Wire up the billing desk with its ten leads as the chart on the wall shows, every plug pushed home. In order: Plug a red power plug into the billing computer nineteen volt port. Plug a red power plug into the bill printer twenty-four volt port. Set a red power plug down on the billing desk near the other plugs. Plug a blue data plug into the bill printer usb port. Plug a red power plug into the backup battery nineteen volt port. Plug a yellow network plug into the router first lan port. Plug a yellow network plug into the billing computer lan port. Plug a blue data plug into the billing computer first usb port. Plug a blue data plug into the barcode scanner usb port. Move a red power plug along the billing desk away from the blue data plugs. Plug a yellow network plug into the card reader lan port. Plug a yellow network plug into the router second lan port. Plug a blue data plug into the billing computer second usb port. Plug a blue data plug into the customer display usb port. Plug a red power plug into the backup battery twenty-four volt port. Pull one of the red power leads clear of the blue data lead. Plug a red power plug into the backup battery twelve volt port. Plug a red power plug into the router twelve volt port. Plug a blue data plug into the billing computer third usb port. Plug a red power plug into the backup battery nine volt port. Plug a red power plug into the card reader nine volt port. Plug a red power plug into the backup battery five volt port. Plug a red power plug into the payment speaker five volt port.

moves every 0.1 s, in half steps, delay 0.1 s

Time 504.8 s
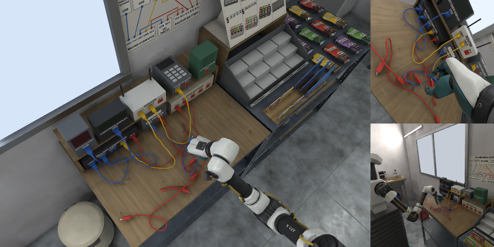C560 R525752364509598516412501547014t515526625i515564626m507544574r490540566l479539560e592751306

Rt501514496i503484495m500500498r500500498l500500498
Rt500503499i501496499m499500500r499500500l500500499
Rt501511497i502490497m500500498r500500498l500500498
Rt499496502i498509503m500500502r500500501l500500501
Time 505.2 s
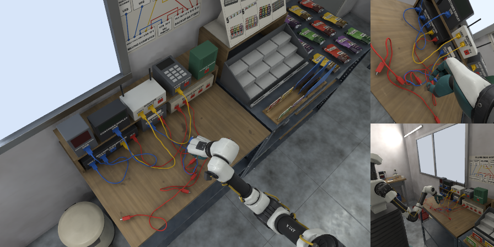C560 R525752364509598516412501547001t516534623i517555623m506544573r490540565l479539559e592751306

Rt500501500i499500500m500500501l501500500
Rt499494502i498509502r500500502l500500501
hold
hold
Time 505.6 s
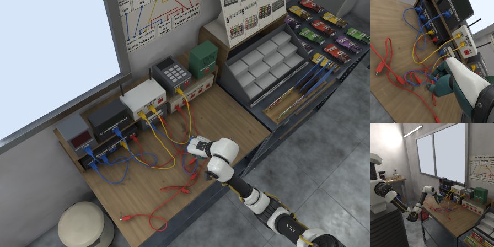C560 R525752364509598516412501547006t515531624i516561625m506544574r490540566l479539559e592751306

hold
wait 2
R492502501504498500500t500504500i500498500
R482508506510496497500t501513497i502489497m500500498r500500498l500500499
R477512508515494492500t501505499i501496499m500500499r500500499l501500500
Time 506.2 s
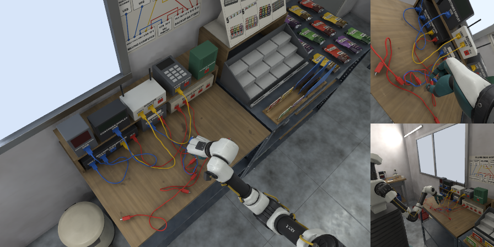C560 R524753365509598517411500546006t515532624i515562625m506544574r490540566l479539559e591751306

R475514511521492490500t501514496i502487496m500500498r500500498l500500498
R475518511527490487500t500499501i500502501m500500501r500500501l500500501
R473520511529490487500t501507498i501494498m500500498r500500498l500500499
R477520508529490489500t499492502i499507502m500500502r500500502l500500501
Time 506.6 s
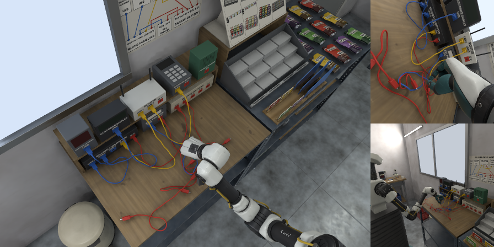C560 R518757369515592535408500540000t516540623i517554623m506544573r490540565l478539559e581754297

R483520508525492489500r500500501
R488522505521492492500
R492522503518494494500i499503501
R496518500514496495500
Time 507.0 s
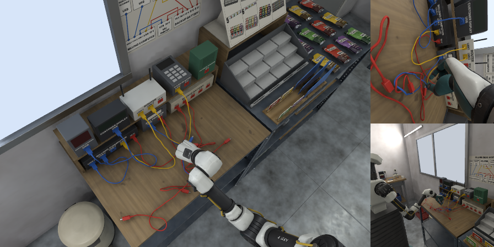C560 R516762371518585550406500535003t515534624i516560625m506544574r490540566l478539559e579756290

R496512500510498497500
R498506500
R498504500502498500500
R500500498
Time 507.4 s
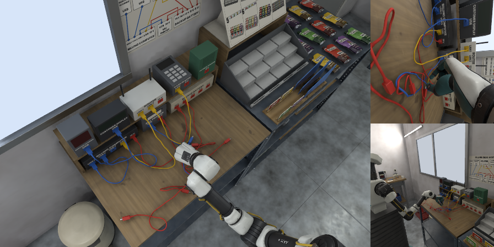C560 R515764372519582554406500534004t515533624i515561625m506544574r490540566l478539559e579757289

hold
hold
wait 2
R497498490500492500500
R496502484498484500500
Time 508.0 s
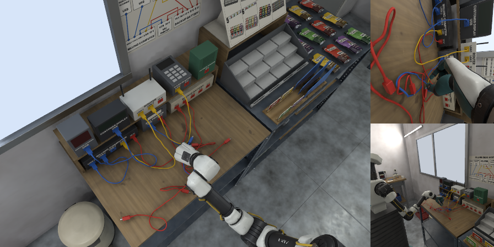C560 R515765371518582554406500533004t515533624i515561625m506544574r490540566l478539559e579757288

R496502478494474501500
R496502476492468501500
R493504475492462501500
R493508475492462501500
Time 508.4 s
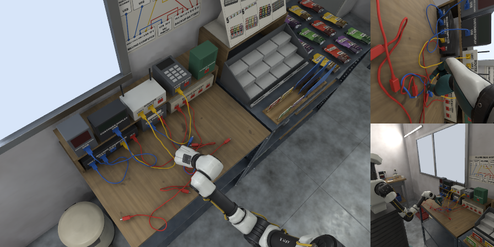C560 R514766368510584553402500518004t515533624i515561625m506544574r490540566l478539559e583757290

R494512477492468503500
R494518478494476503500
R496524484496486500500
R499526492
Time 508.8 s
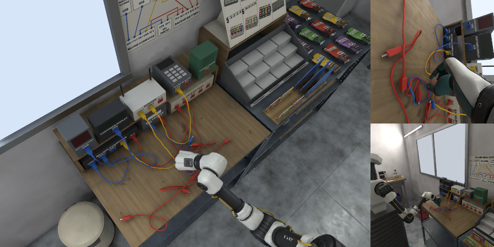C560 R512770363497587550400500494004t515533624i515561625m506544574r490540566l478539559e589758293

R500522498
R502518498
R502514498
R504510498
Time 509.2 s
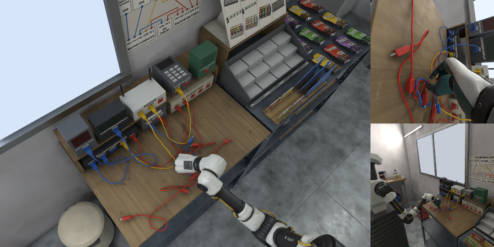C560 R512774363497587549400500493004t515533624i515561625m506544574r490540566l478539559e590758292

hold
R502500498
hold
hold
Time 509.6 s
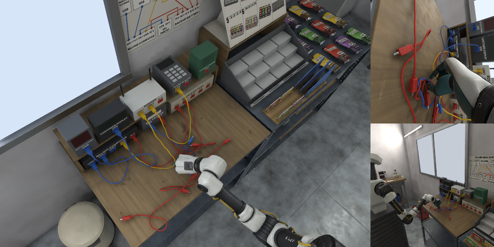C560 R512775363496587549400500493004t515533624i515561625m506544574r490540566l478539559e591758291

Rt500505500i500495500
R502498498
R504498498i501495500
Rt500504500i501493499
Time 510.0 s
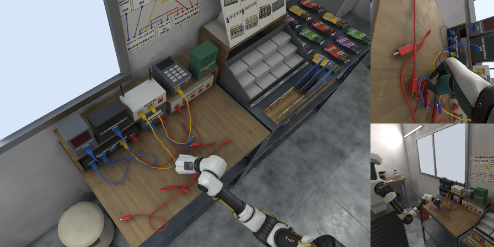C560 R512775363496587549400500493000t515536624i516559626m506544574r490540566l478539559e591758291

Rt500504500i501493499
Rt500504500
R502500498t500504500i501494499
Rt500506500i501494499
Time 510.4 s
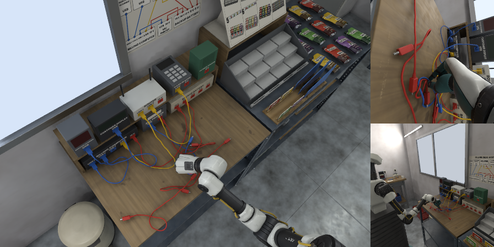C560 R512775363496587549400500493000t515539625i516555626m506544574r490540566l478539559e591758291

Rt500507500i501493499
R502496498t500506499i500497499
R500490500t501510496i502488496m500500499r500500499
R498484502t502519493i504479492m500500497r500500497l501500498
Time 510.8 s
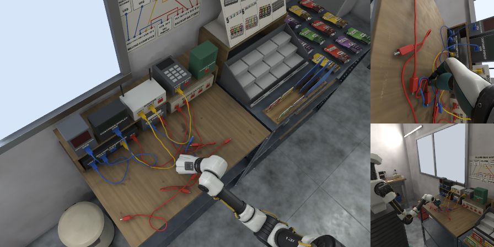C560 R513775363496587549400500493000t515542626i516556627m506544574r490540566l478539559e591758292

R498476502t502525490i505473488
R500476498i505474489m500500497r500500497l501501497
R500480498m500500497r500500497
R500486498m500500497l500500498
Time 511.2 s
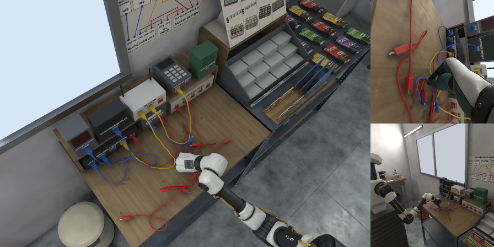C560 R512772363496587549400500493000t514544625i517552626m506544571r490540563l479540557e591758293

R500488500t503522491m500500497r500500497l500500498
Rm500500497l500500498
Rm500500497r500500497l500501498
Rm500500497r500501497l500501498
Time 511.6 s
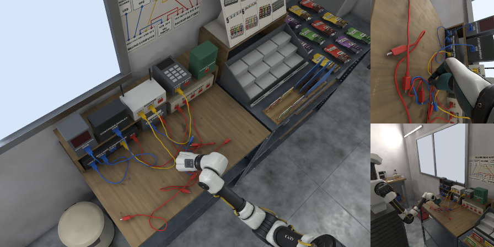C560 R512770364496587549400500493000t512544625i517551625m506544567r491540559l479540554e590757294

Rm500500497l500501498
Rt504503499i501496499m500501499r499502500l500500499
Rm500500503r499501503l500499502
Rt504505498i501495498m500500505r500500505l501499504
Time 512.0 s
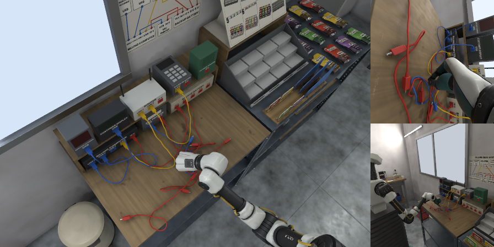C560 R512770364496587549400500493000t513541625i517551626m506544565r490542558l478541553e590757294

Rt503508497i501494498m500499503r500500502l501499502
Rt502504499i500497499m500500501r500500501l500500501
Rt502505498i501495498m500500501l500500501
Ri501495498r500500501l500500501
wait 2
R497496494t501503498i500497499
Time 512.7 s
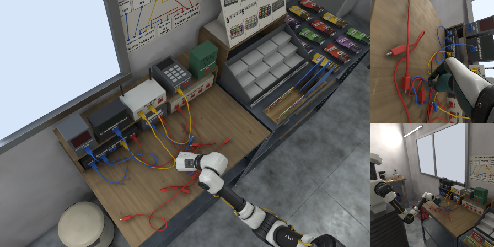C560 R512770364496587549400500493000t513542624i518552625m506544569r490541562l479540556e590757294

R495496488t501497499i499503500m500500502r500500502l500500501
R493498487t501492500i499509501m500500504l501499503
R497500490t501491500i498510500m500500504r500500502
R500504496i499507500m500500503r500500502l500499502
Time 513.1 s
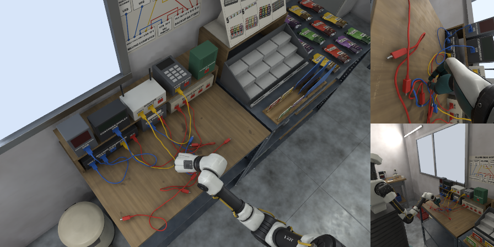C560 R511771362496587549400500493001t514535624i516559626m506544573r490541564l479539558e589758292

R502510498l500500501
R502514498t501499500l500500501
R502514498r500499501
R502512498
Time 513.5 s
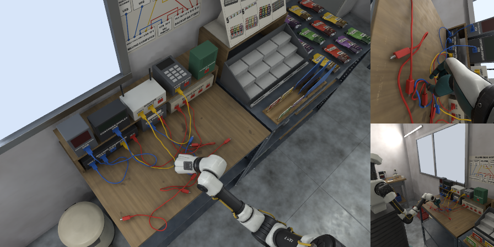C560 R511773362496587549400500493006t515532624i516561626m506544574r490541565l479539559e590758291

R504510498t500501500r500499501
R504504498
R504500498
Rt500500501i500499500
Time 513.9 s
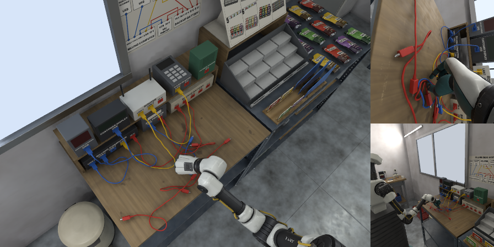C560 R512775362496587549400500493005t515533624i516561626m506544574r490540566l479539560e591758291

R502496498
hold
hold
hold
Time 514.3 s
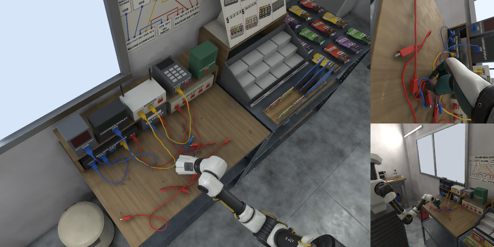C560 R512775362496587549400500493004t515533625i516560626m506544574r490540566l479539560e591758291

Rt501502500i500499500
Rt500506500i500495500
hold
R500498498t500506500i500494500
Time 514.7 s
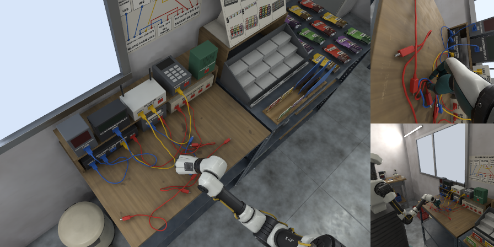C560 R512775362497587549400500493000t515537625i516557626m506544574r490540566l479539560e591758291

Rt501506500i501494500
Rt501507500i501494500
Rt500507499i501493498
Ri500496499
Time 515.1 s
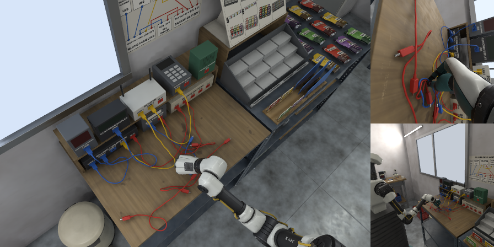C560 R512775362496587549400500493000t515539626i516553626m506544574r490540566l479539560e591758291

Rt501513495i502488496m500500499r500500499l500500499
Rt502521492i503481493m500500497r500500497l500500497
Rt503525490i505476490l501500497
Rm500500497r500500497
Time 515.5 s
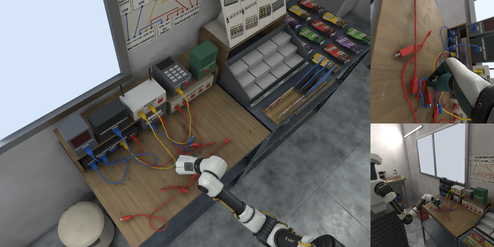C560 R512775362496587549400500493000t516539626i518552626m506544572r490540564l479539557e591758291

Rm500500497r500500497l501501497
Rt502526490m500500497
Ri504478490m500500497r500500497
Rm500500497r500500497l500500498
Rm500500497l500500498
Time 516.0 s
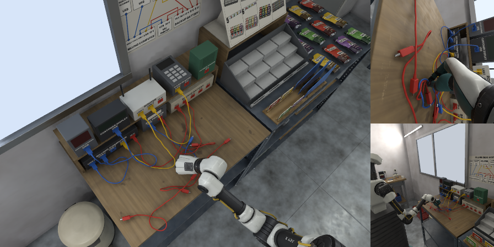C560 R512775362496587549400500493000t515539626i517552626m506544568r490540560l479540554e591758291

Rm500500497r500501497l500500498
Rm500500497l500501498
hold
Rm500501498r499501499l500501499
Rl500501499
R500496498r499502499
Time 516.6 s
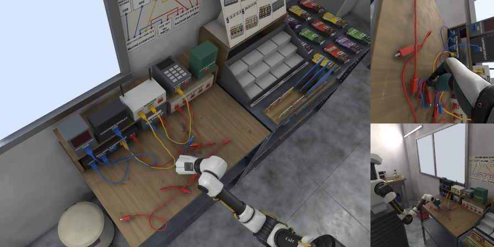C560 R512775362496587549400500493000t515539626i517553626m506545563r490541556l478541551e591758291

R500492498
R500484500
R500478502
R500474502
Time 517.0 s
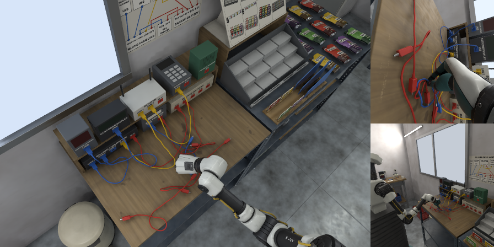C560 R512773362497587549400500493000t515539626i517553626m506545563r490543556l478542551e591758292

R500474500
R500476500
R498480500
R500484500
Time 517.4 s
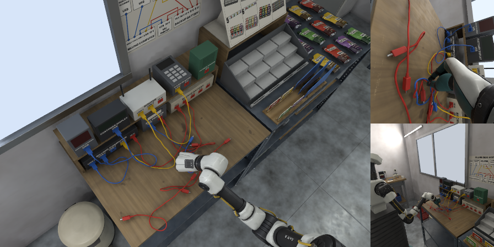C560 R512770363496587549400500493000t515539626i517553626m506545563r490543556l478542551e590757293

R500488500
R500490500
hold
hold
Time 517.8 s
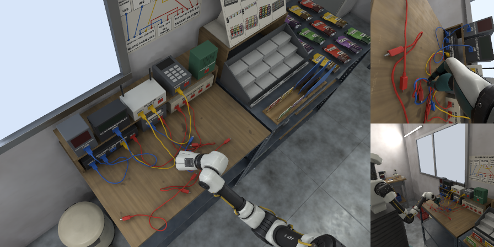C560 R512768363496587549400500493000t515539626i517553626m506545563r490543556l478542551e590757294

hold
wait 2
R500492498494502501500
R500486500486504499500
R498480504478508498500
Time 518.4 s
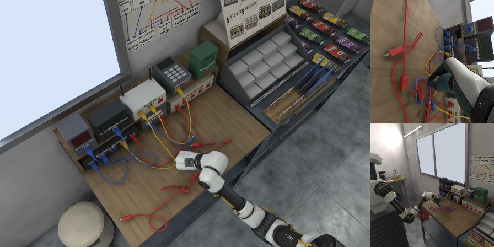C560 R512768363497588548400500493000t515539626i517553626m506545563r490543556l478542551e590757295

R498474504474510499500
R499464506468512501500
R499458506464512502500
R499454506462512502500
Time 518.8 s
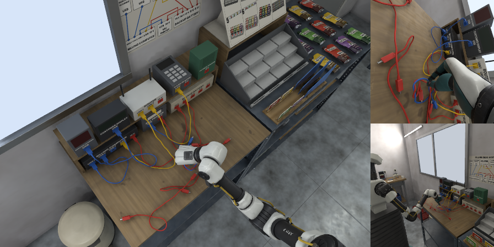C560 R512763364500596528400500501000t515539626i517553626m506545563r490543556l478542551e587750306

R498456504462512502500
R498458502464514504500
R500462500466512503500
R500468500470510503500
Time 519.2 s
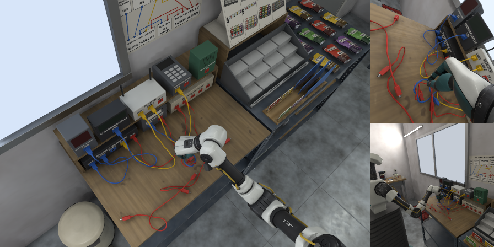C560 R512756365500600505400500509000t515539626i517553626m506545563r490543556l478542550e586745313

R500474502474510505500
R500484500480508504500
R502488498486506503500
R502492498492502501500
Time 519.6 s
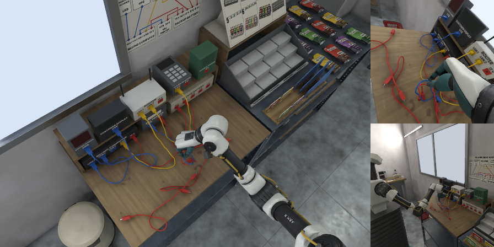C560 R511751364497599486401500516000t515539626i517553626m506545563r490543556l478542550e587739320

R500494498496502500500
hold
hold
hold
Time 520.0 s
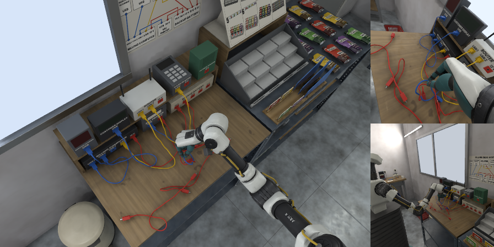C560 R511750364497598483401500517000t515539626i517553626m506545563r490543556l478542550e587739320

R502496498
hold
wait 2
R500488496498502500500
R500480496496504500500
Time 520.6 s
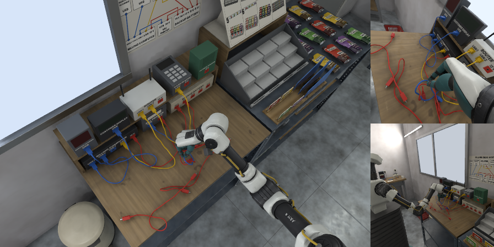C560 R512750364497598483401500517000t515539626i517553626m506545563r490543556l478542550e587739320

R500470496496504500500
R500466496496504500500
R499462494494506503500
R499464492494506503500
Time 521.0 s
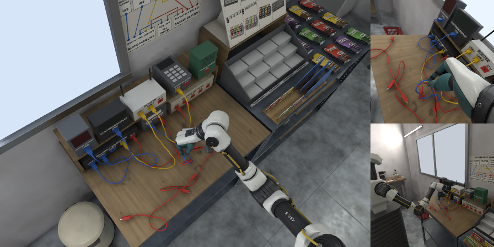C560 R511746364496598480402500520000t515539626i517553626m506545563r490543556l478542550e587737322

R501464492494506501500
R501468494496504500500
R499474494496504500500
R499482494
